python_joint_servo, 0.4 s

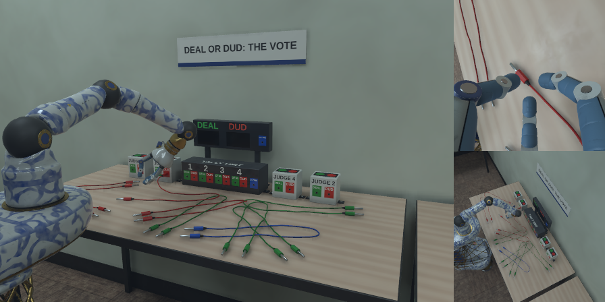R joints -11 70 -45 71 -111 -98 -158, 552 31 80, -28 63 -73, 30 -66 -69, 26, tips 0 -21 146, 18 10 147, -18 11 147. Torso joints 505. Base. Camera -569 -875 489, 88 43 -21, 44 -90 -2
arm.servo_j([-0.193, 1.228, -0.778, 1.243, -1.943, -1.716, -2.766])
arm.gripper.move(0.026)
arm.move_thumb(0.000, -0.021, 0.146)
arm.move_index(0.018, 0.010, 0.147)
arm.move_middle(-0.018, 0.011, 0.147)
torso.move(0.505)
base.move(0.000, 0.000, 0.000)

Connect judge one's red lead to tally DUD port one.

arm.servo_j([-0.239, 1.228, -0.704, 1.234, -2.150, -1.627, -2.932])
arm.move_index(0.018, 0.011, 0.147)
arm.move_middle(-0.018, 0.010, 0.147)
